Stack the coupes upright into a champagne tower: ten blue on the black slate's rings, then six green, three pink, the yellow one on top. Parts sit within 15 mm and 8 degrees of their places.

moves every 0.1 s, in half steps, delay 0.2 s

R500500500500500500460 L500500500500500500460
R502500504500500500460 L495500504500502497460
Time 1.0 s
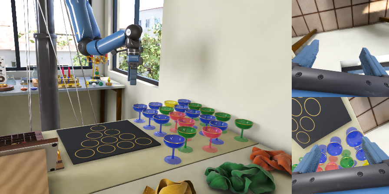C514 R486552523500600500483500599094e422513567 L486544649500600500483500599094e415510676

R506500512501500498460 L484500511500502493460
R511500526502502497500 L471500521501504488500
R516500538504502495460 L457500530503508482460
R524502548503502492460 L444500540504512475460
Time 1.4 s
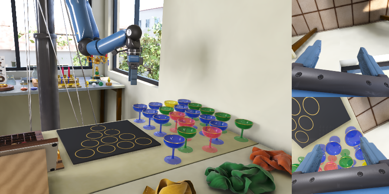C514 R487552525501600501483499599080e422513568 L484544651504600500484500599077e412511677

R529502555503502492470 L435502546503514472473
R531500559503502492500 L431502551502514471500
R531500559503502492500 L431502551500514470500
R531502559504502491500 L431502551501514468500
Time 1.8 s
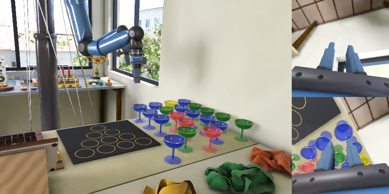C514 R493553536506600503485498599028e421514571 L471544660523597501494500600029e392517685

R531502559504502491500 L430500549501512468500
R526500552503502492500 L436498544501512473500
R523500543502500494500 L448498538499510479500
R517500531502500497500 L462500526499506484500
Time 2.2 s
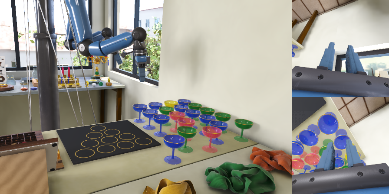C514 R500553549512599505486496599028e421515574 L456544671545589498504500600029e360514696

R511500518 L478500516500504490500
R507500508501500498500 L490500507499502494500
R503500502
hold
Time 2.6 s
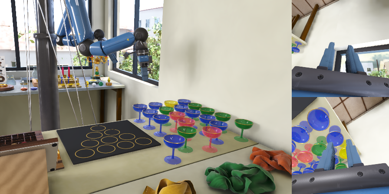C514 R503553555514599506487495599028e421515575 L448544676554584495509500600029e341506700

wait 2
B501500498
B504499491
B508498482
B512497474
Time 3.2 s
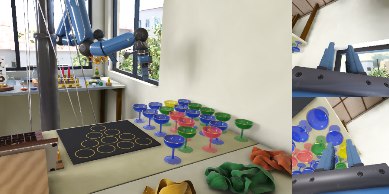C514 R503553555514599507487495599028e421515575 L448544676554584495509500600029e340506700

B516496466
B519494458
B522493450
B525493444
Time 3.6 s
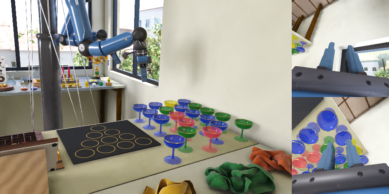C514 R501553545515599505494495600028e421515571 L456544670554584491517500599029e350506702

B527492438
B529491433
B532490428
B533489425
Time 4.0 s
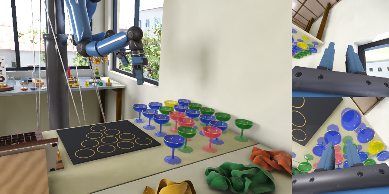C514 R496553522516599503511495599028e422515562 L473544653551584482533500594029e374506703

B534489422
B535489420
B535489420
B535488420
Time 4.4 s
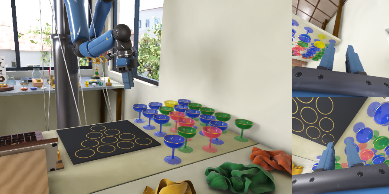C514 R483553494516599499534495594028e419515550 L490544626546584470554500584029e405506698

B535489422
B534490424
B532490427
B530490430
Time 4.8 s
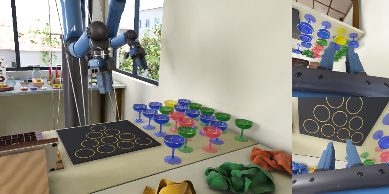C514 R462553468515599495556495583028e414515537 L501544594537584460573500568029e437506684

B528491435
B526492441
B523493448
B520494455
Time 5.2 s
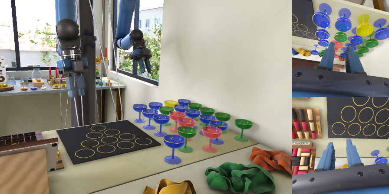C514 R438553450514599492573495569028e407515528 L504544565528584453586500551029e461506667

B517496462
B513497470
B509498479
B506498487
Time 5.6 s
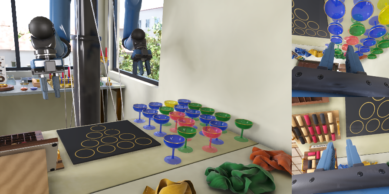C514 R421553440513599491582495558028e401515523 L503544545521584450592500538029e474506652

hold
hold
hold
hold
